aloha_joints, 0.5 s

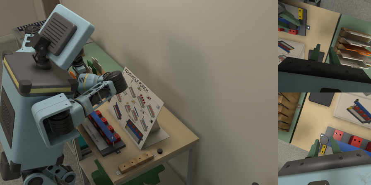R joints 112 -15 -112 110 55 -73 -76, 298 159 108, 39 24 -89, 52 -85 0, 35. L joints 126 72 -112 137 87 -81 64, 336 297 180, 1 -1 -100, 1 100 -1, 30. Torso joints 456. Base. Camera -164 -1276 1280, 40 69 -60, 85 -52 -4
[2.192, 1.253, -1.962, 2.392, 1.515, -1.406, 1.121, 0.27, 1.953, -0.267, -1.961, 1.915, 0.958, -1.266, -1.324, 0.32, 0.456, 0.000, 0.000, 0.000]

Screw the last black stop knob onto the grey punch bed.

[2.192, 1.252, -1.962, 2.392, 1.515, -1.406, 1.122, 0.27, 2.032, -0.202, -1.869, 1.994, 1.044, -1.310, -1.344, 0.32, 0.456, 0.000, 0.000, 0.000]
